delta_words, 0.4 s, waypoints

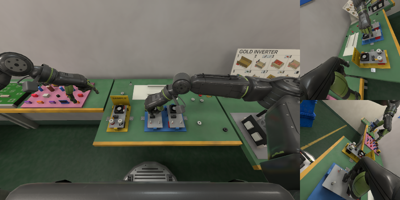R 14 444 274, 0 100 0, -100 0 -1, 0, tips 21 44 81, 18 47 124, 6 44 74, -10 40 66, -22 39 60. L -303 354 320, 0 100 0, -81 0 -58, 59, tips 15 4 124, 15 -97 125, 7 -44 74, -10 -40 66, -21 -39 59. Base. Head 0 50. Camera 500, 0 77 64, 100 0 0

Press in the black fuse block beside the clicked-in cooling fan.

R right 1 down 15 near 1 tipaway 0t500500500i500501500m500500500r500500500l500500500 L right 0 tipaway 0 open 1t500501500i500500500m500500500r500500499l500500500 B500500500 E498500
